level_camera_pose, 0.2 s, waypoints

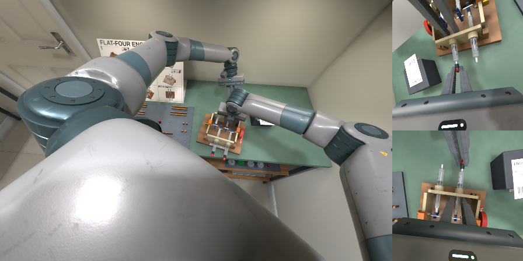R 174 689 409, 7 97 23, 95 1 -32, 21. L 210 694 525, 19 87 -47, -89 35 29, 11. Base. Head 42 63. Camera 763, 0 89 45, 100 0 0
R543672352507597523595501468021 L552673381519587453411535529011 B500500500 E500500

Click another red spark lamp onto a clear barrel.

R544672353508597524595501468021 L553674381512580441410534528000
